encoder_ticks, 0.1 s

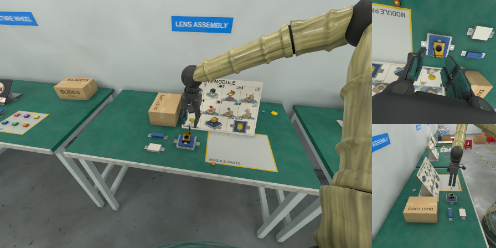R joints 130 37 41 110 -69 -59 -92, 721 -194 163, 7 -1 -100, 55 83 3, 46. Torso joints 610. Base. Camera 132 -22 667, 73 -19 -65, -25 -97 0
3523,2465,2516,3296,1263,1375,1006,46,610,0,0,2048

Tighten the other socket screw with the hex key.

3504,2483,2547,3301,1233,1354,760,46,610,0,0,2048
